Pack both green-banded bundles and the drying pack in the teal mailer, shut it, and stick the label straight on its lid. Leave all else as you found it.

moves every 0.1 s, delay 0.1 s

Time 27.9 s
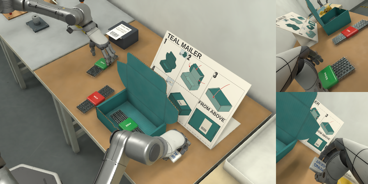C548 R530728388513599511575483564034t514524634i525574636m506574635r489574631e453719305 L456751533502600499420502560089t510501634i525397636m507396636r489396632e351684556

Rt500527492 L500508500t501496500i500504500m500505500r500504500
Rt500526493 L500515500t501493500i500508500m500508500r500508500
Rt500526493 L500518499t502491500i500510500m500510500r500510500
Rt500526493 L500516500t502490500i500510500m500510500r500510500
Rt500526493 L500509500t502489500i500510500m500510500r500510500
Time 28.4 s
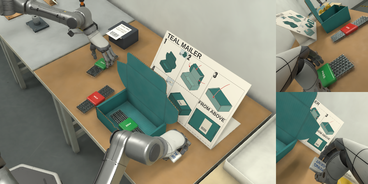C548 R530728388513599511575483564034t514524634i525574636m506574635r489574631e453719305 L457757533501600499420502560070t511493634i525407636m507406636r489406632e352688555

Rt500525493 L499503500t502490500i500506500m500511500r500510500
Rt500525493 L498502500t502490500i500498500m500499500r500500499
Rt500525493 Lt500489499i499505499m500502499r500502499
Rt500525493 Lt502471495i499516498m500508498r500504499
Rt500525493 Lt504457488i498526495m500515496r500507500
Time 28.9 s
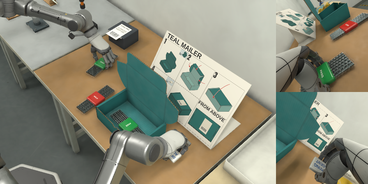C548 R530728388513599511575483564034t514524634i525574636m506574635r489574631e453719305 L457759533501600499420502560058t513486634i525412635m507411636r489412631e352689555

Rt500525493 Lt504456487r500507500
Rt500525493 Lt505453485i498528494m499517496r500507499
Rt500525493 Lt505453484
Rt500525493 Lt505453484r500507499
Rt500525493 Lt504455486i499526495
Rt499525493 Lt504457487i499524495m500515497
Rt499525493 Lt503459489i499523496m500514497r500506500
Rt499525493 L499501499t503462490i499521496m500513497r500505500
Rt499525493 L499497499t502464491i499520496
Rt499525493 L499492499t502466492i499519497m500512498
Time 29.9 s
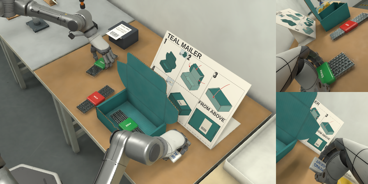C548 R530728388513599511575483564034t514524634i525574636m506574635r489574631e453719305 L457759533501600499420501560055t513485634i525414635m507414635r489414631e352689555

Rt499525493 L499485499t502466492
Rt499525493 L499479499t502467492i499518497
Rt499525493 L499478500t502468493m499512497
Rt499525493 L499478500t502468493
Rt499525493 L499482500t502466492i498519497
